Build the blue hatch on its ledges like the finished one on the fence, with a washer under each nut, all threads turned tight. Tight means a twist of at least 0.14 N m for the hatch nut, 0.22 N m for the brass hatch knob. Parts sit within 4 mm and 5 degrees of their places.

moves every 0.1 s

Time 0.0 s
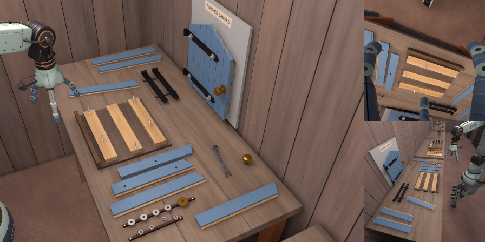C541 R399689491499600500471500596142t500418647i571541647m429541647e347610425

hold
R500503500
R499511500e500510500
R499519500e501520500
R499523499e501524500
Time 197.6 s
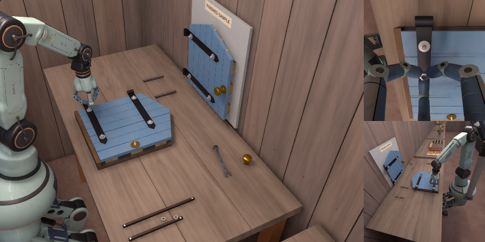C541 R405742560500600499600500493009t500487632i511506632m488506632e371627499

R489510524
R496512510
R499508502i498498499
Rt500502498i499499499m503498498
hold
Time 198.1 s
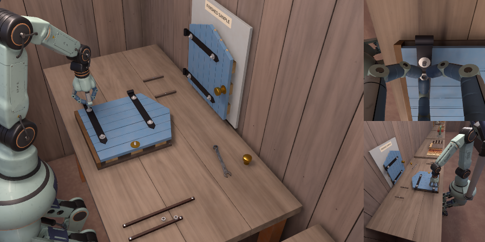C541 R403745564500600500600500493009t500487632i511505632m489506633e374628504

Ri498499499
R500501500
R500504500
R500509500
R501513500
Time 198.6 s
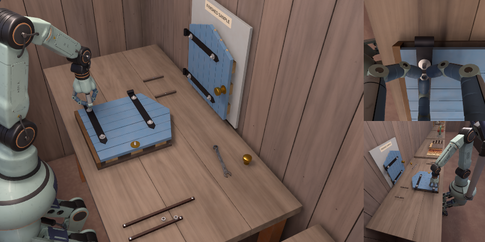C541 R403748564500600500600500493009t500487632i511505632m489506633e375628505

R501514500
R500512500
R499508500
R500506500
R500505500t500501500i498499499m502499499
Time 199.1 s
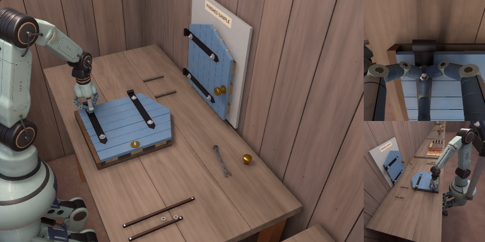C541 R403753564500600500600500493009t500487632i511505632m489506633e377629509

R500503500i499500500m501500500
Rt500499500i501501500m499500500
Rt500497500i503502500m497501500
Rt500495500i505503500m496502500
Ri504502500m496502500
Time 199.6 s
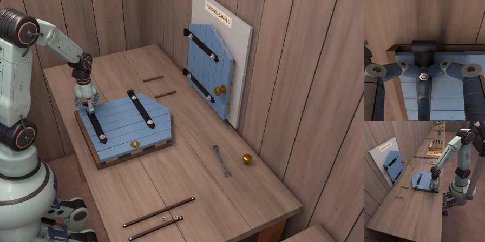C541 R403754564500600500600500493017t500483632i515508633m486508633e378629510

Ri503502500m497502500
hold
Rt500499500
Ri500501500
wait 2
R508498491500501500500
R514497484
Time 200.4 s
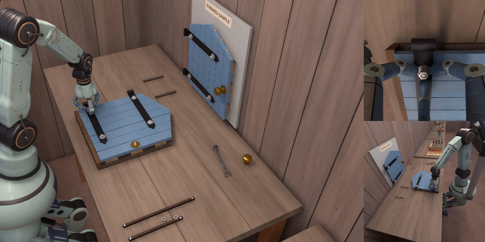C541 R405753563500600500600500492022t500481632i516509633m483509633e377629509

R506498496
R497499513
R501500521
R508500522
R504501516t500503499
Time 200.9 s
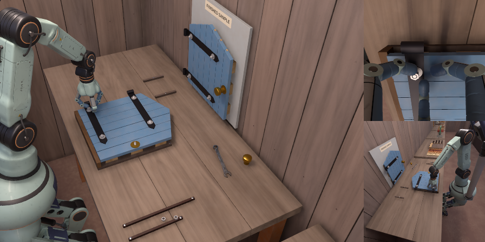C541 R407753568500600499600500492023t500480633i516509633m483509633e379630512

R494500508
R487500496
R485500487
R482500490
R478501496m498497500
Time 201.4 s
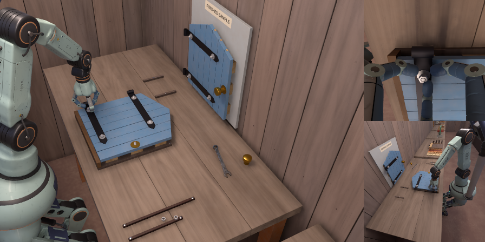C541 R402753566500600500600500492024t500481633i516509633m484516634e377629510

R483501495m500493499
R495500490m502495498
R510500491m501498499
R519500494
R517500490m500501500
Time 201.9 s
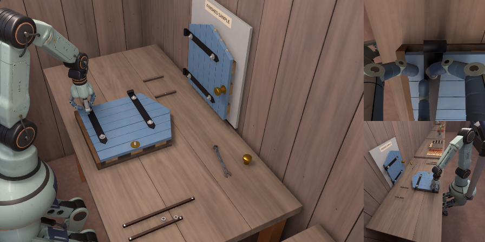C541 R400753563500600500600500492021t500481633i518507632m483509632e376629507

R514500484i499503500
R513500489i496502499
R511501500i496501499
R503501512i498501500
R496500519
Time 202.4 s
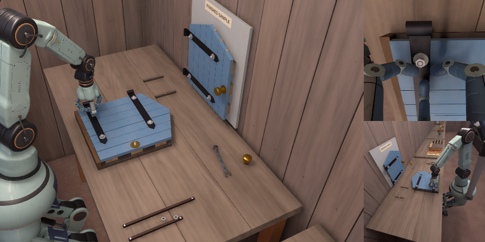C541 R407753561499600499600501492022t500481632i516510632m483510632e377629508

R500500521
R509500524
R504501518
R494500509
R487499496
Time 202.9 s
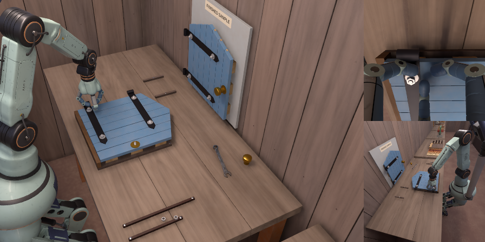C541 R406753570500600499600500492022t500481633i516510633m483510632e380631513

R485500487
R482500490
R479501495m498497501
R483501493m497490500
R493501490m502490499
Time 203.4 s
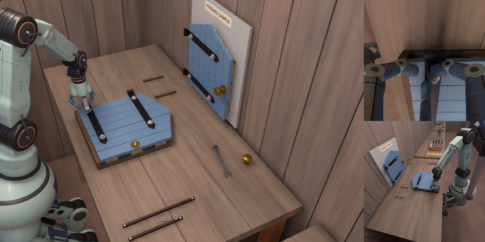C541 R398753565500600500600500492023t500481633i516510633m482512633e376629508

R509501491m501496499
R519500494m501500500
R517500490
R514500484i499503500
R513500489i496502499
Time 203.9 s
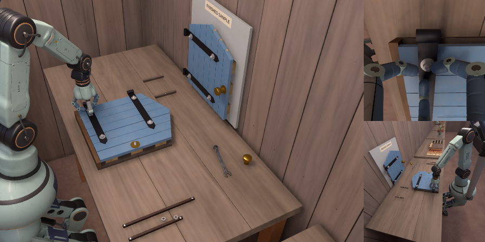C541 R404753561500600500600500492024t500481633i521508634m484509633e376628506

R511501501i496501499
R503501513i498501500
R496500519
R501499521
R509500524
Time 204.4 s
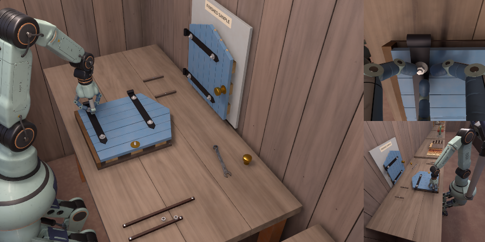C541 R406753565500600500600500492023t500478634i516510633m484509633e378630510

R504501517
R494501509
R487500496
R485500487
R482500490
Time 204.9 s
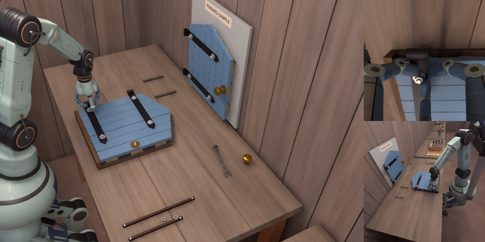C541 R403753567500600500600500492022t500482632i516510633m486514632e378630511

R479501496m498497500
R482501493m497490500
R493501490m501491498
R509500491m501496499
R519500494m501500499
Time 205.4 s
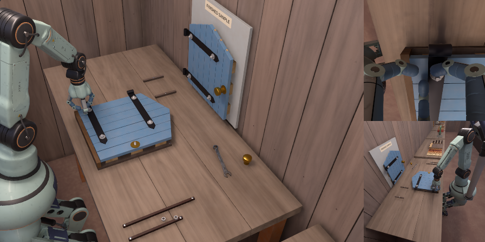C541 R399753563500600500600500492022t500481633i517509633m483508633e376628507

R517500490m501501500
R514500484
R513501488i494505499
R511501500
R503500513i499500500
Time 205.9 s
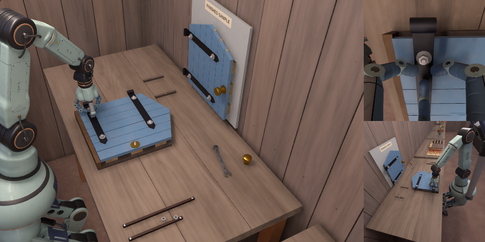C541 R406753559499600500600501492022t500481633i517510633m483509633e377629507

R496500520i500499500
R501500521
R509500526t500499501
R504502519t500503499
R494501509
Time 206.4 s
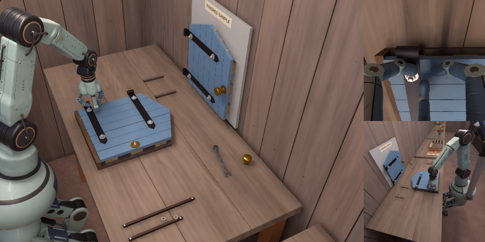C541 R407753569499600499600501492022t500480633i516510633m483509633e380631513

R487500495
R485500487
R482500491
R479500495m498497500
R483501493
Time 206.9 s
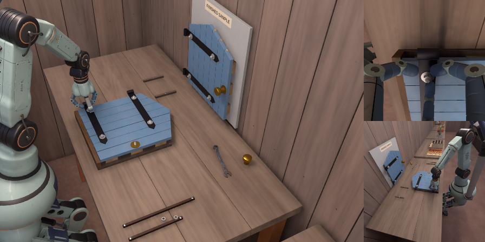C541 R401753566500600500600500492026t500481632i516510633m484520634e377629509

R493501490m502491498
R509500491m500495499
R519500494m500498500
R517500490
R513501484
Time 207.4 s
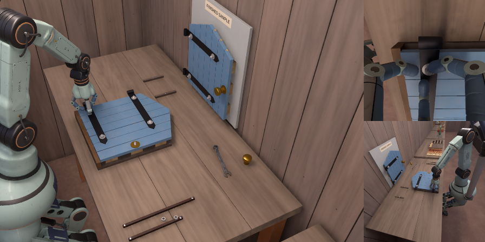C541 R403753562500600500600500492023t500481633i521506633m484509633e376628507

R513501489i495505499
R511500500i496501499
R503500512i499500500
R496500519i500499500
R501500521
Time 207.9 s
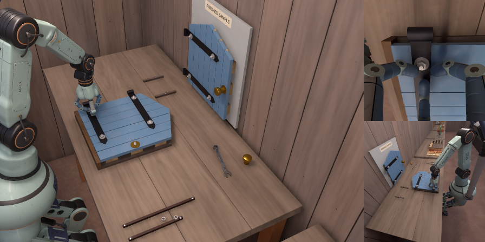C541 R406753562499600499600501492022t500481632i516510633m484509633e378629509

R508500524
R500502507
R488501490
R487499488
hold
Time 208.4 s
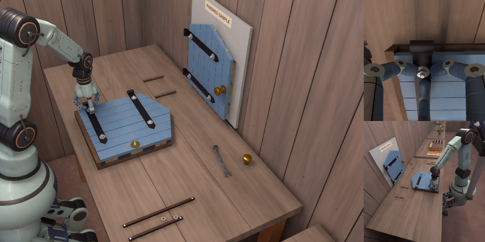C541 R404753565500600500600500492022t500481633i516510633m484509633e378629509

hold
hold
R500500500500479500500
R500500500500457500500
R500500500500449500500
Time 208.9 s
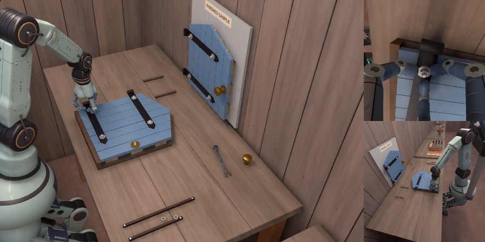C541 R403753564500600500597500524022t500481633i517510633m484509633e377629509

R500500500499452500500
R500501500499470500500
R500503500
Ri503499501
hold
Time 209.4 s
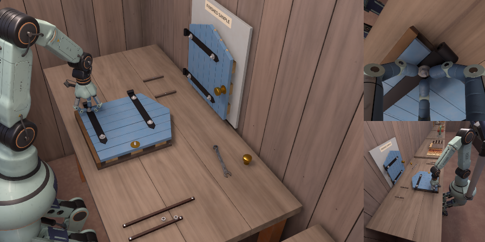C541 R404754564500600500577501564020t500481633i514510631m484509633e378629509

Ri505499502
Rt500505500i499497501m504498500
Ri498497501
Rt500505500m505498500
Rt500504500i497498501m505497500
Rt500499500i497498501
